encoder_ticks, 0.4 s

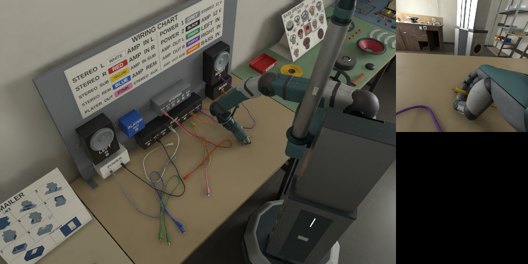R joints -79 93 52 84 -131, 169 387 -4, 38 -42 -82, -74 -67 0, 0, tips 18 35 105, 19 57 107, 6 44 72. Torso joints 803. Base. Camera -909 235 1326, 59 24 -77, 37 -93 0
1145,3111,2638,3001,561,0,18,35,105,19,57,107,6,44,72,803,0,0,2048

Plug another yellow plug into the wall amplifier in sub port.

1145,3100,2650,3000,561,0,18,39,104,19,53,106,6,44,68,803,0,0,2048
